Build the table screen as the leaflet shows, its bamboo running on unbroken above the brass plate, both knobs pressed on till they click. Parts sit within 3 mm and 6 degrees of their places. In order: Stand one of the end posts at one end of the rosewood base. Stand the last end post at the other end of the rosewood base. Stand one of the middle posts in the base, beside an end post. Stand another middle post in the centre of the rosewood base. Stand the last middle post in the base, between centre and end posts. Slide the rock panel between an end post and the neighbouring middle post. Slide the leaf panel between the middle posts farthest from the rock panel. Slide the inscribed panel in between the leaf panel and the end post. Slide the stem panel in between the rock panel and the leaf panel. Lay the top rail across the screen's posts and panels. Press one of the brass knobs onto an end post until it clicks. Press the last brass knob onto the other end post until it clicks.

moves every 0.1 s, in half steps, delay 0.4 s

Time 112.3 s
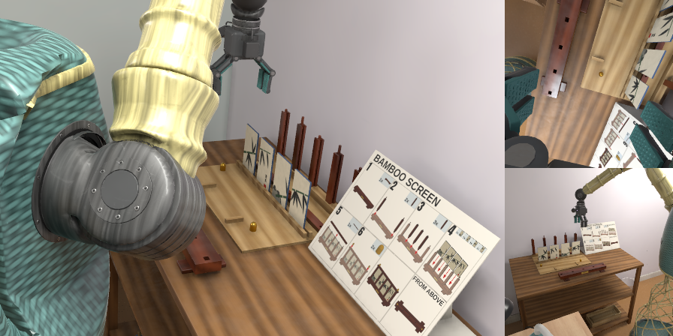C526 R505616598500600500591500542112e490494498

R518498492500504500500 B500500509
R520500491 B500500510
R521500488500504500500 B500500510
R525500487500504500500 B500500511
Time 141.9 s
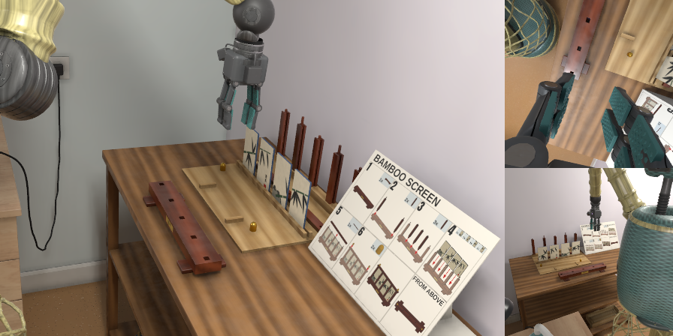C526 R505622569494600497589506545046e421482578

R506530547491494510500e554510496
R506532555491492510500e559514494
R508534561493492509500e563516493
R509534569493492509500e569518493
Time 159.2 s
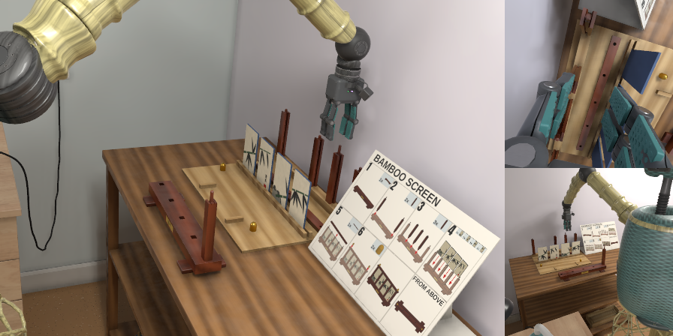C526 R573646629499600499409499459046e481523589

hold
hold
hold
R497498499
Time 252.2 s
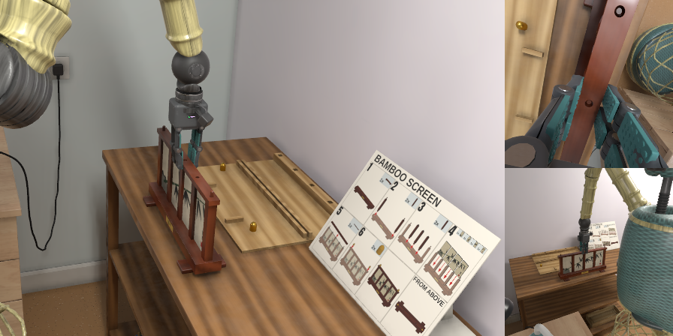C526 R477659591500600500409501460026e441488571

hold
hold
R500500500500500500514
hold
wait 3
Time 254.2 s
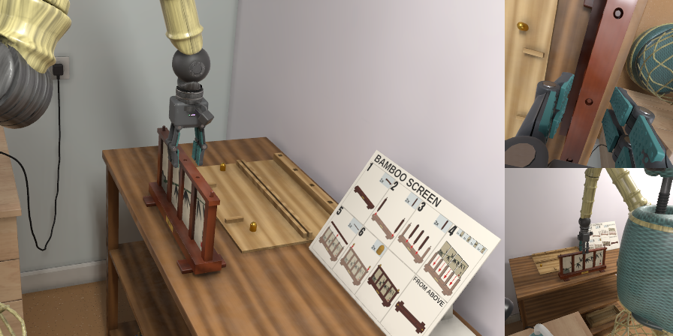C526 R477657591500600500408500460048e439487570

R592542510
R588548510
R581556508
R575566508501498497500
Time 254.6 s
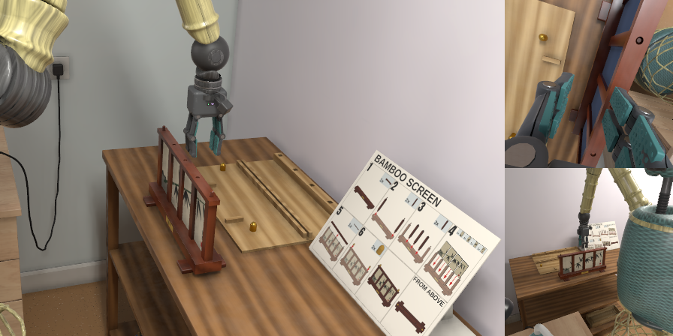C526 R489651592500600500408500460048e441486568

R566578507
R553584505
R535582503
R520576504
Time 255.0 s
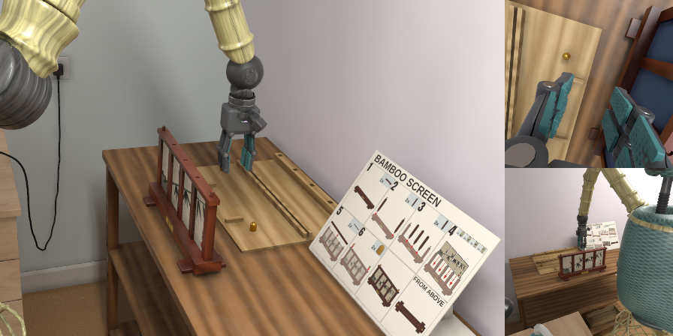C526 R509662594500600500409500460048e458498573

R510560503
R502544499
R498522501
R498506501
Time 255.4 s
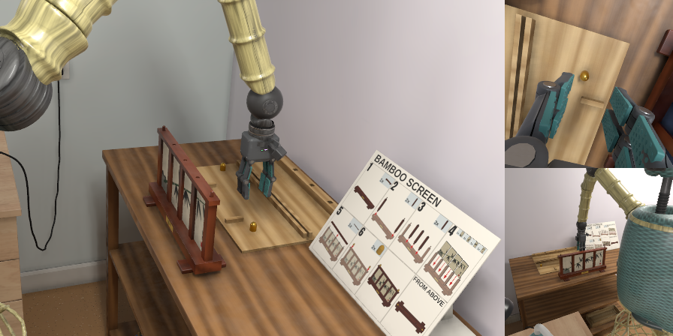C526 R521680595500600500409500459048e474513578

hold
hold
R498528501500500500478
R498558501500498500500
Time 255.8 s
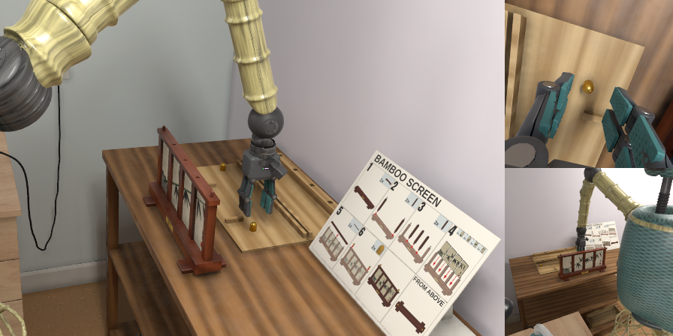C526 R523690596501600500409501459048e480521580

R500564500
R503548501
R500524500
hold
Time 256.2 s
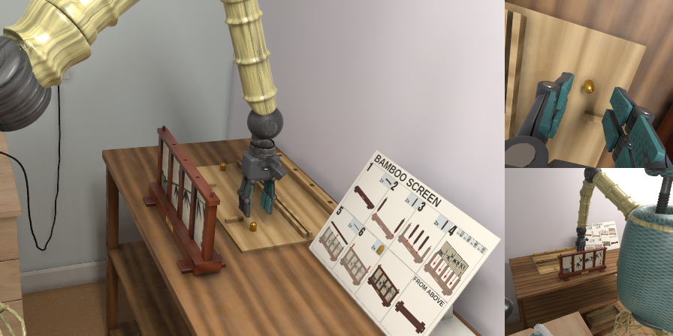C526 R523692596501600500409501459047e481523580

R496498499
R497500499500500500474
R500500500
hold
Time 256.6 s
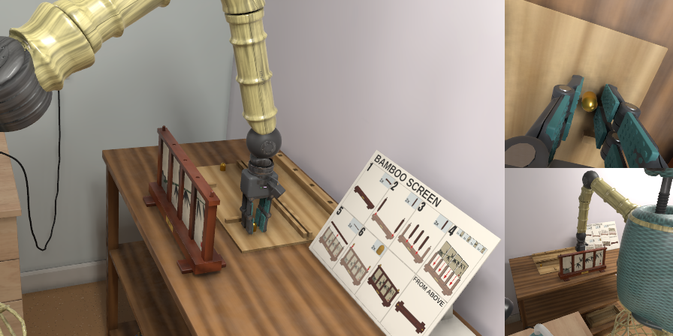C526 R523703596501600500409501458026e486532582

hold
hold
hold
R500486500
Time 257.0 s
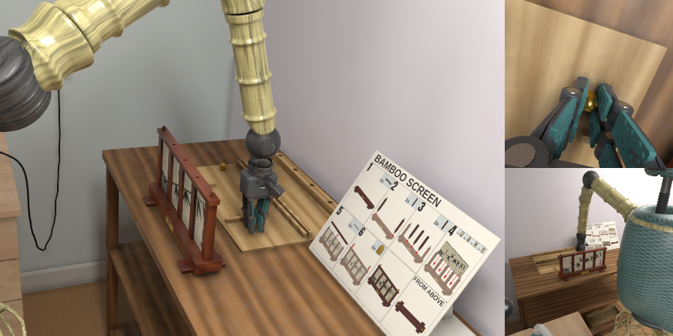C526 R523703596501600500409501458014e486532582

R497470499e494474487
R496452495e485458482
R494436489e474446481
R486424477e466432476
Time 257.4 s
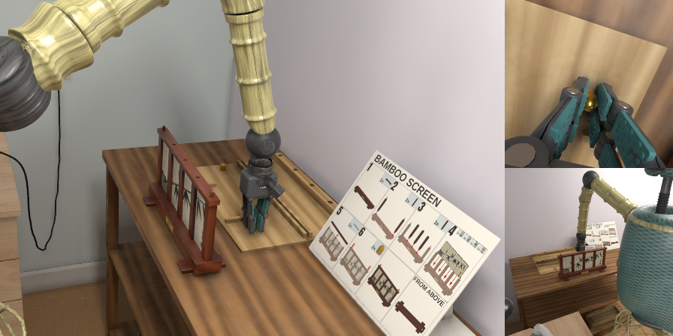C526 R523703596501600500409501458013e486532582

R474416462500502500500
R468418452
R466422446
R465428440
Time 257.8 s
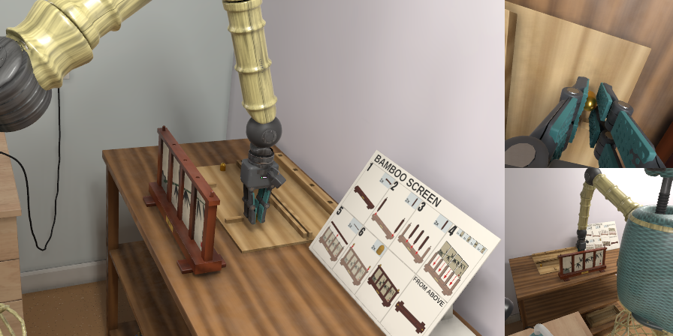C526 R522693595501600501409501458013e483523578

R464432438
R463432437
R461432437
R461432435498502501500
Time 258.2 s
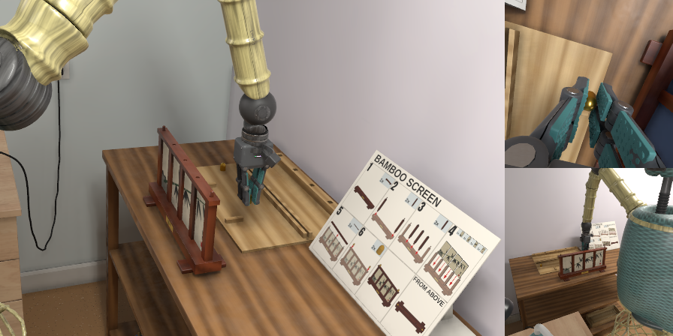C526 R516676585501600501409502459013e475506569

R461434435
R461434437
R463434437
R464442438
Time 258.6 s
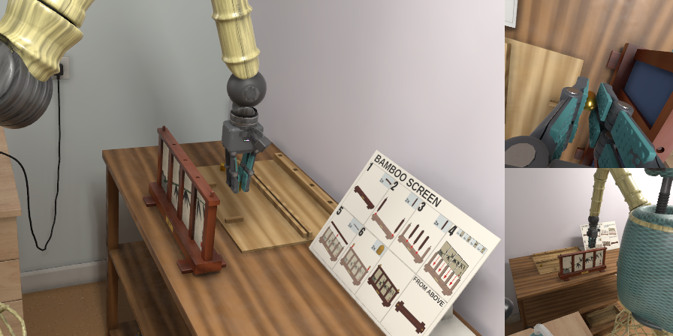C526 R508661571501600501409502459013e466491556

R468456443
R475482460
R485506476
R494512489
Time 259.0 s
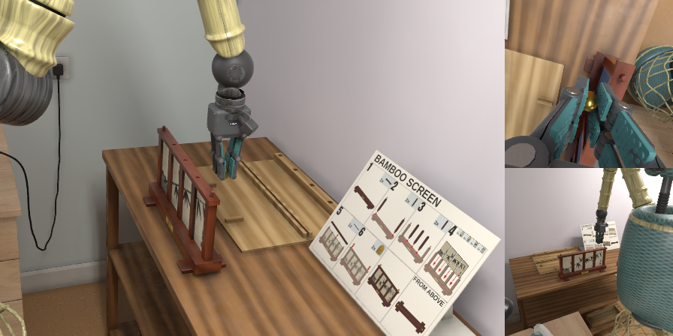C526 R500646557501600501409502460013e453478544

R499506496498502501500
hold
R498498501500500500500
hold
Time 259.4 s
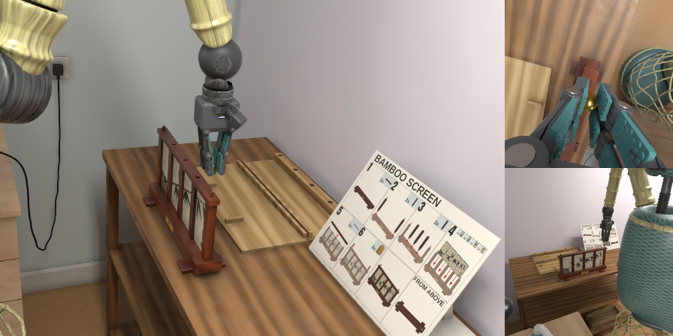C526 R494641547501600501409501460013e448473537

R503512501
R505526502
R505532502
R505530502
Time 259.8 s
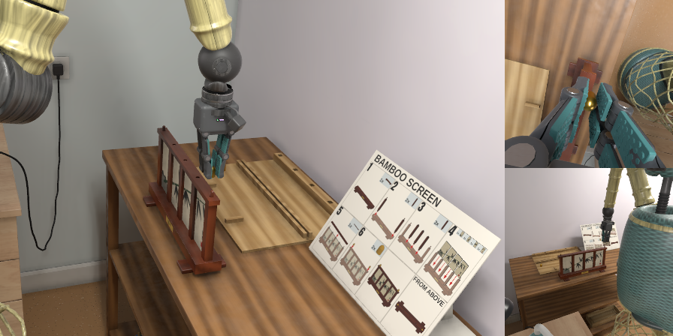C526 R494642547501600500408501460013e448474537

R501524502
R498520501
R498516501
R498512501
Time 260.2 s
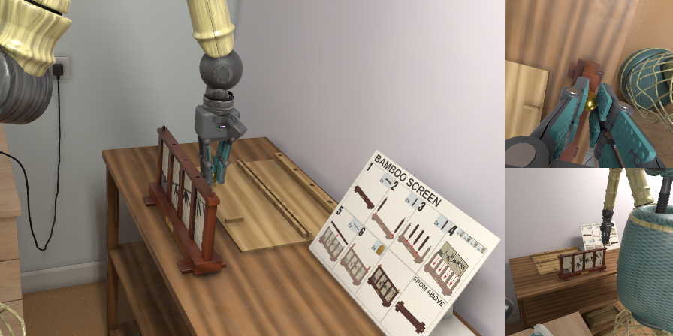C526 R495647547500600500408500460013e454477539

R500510500
R499510498
hold
hold
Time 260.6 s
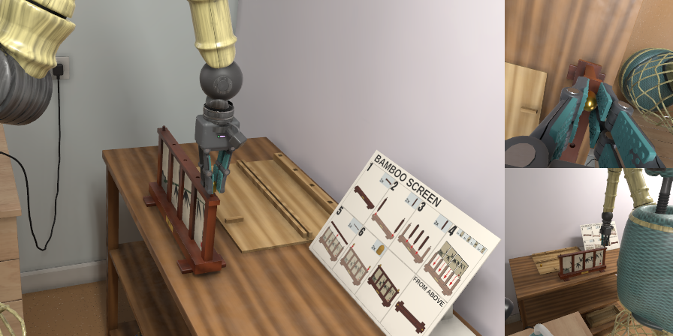C526 R495652548500600500408500460013e459480540

R498500501500498500500
hold
hold
R500504500
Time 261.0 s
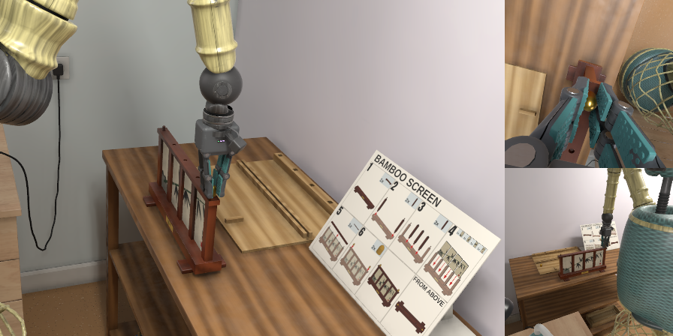C526 R495654547501600500408501460013e462481540

R500508500
R498510501
R498512501
R500518500
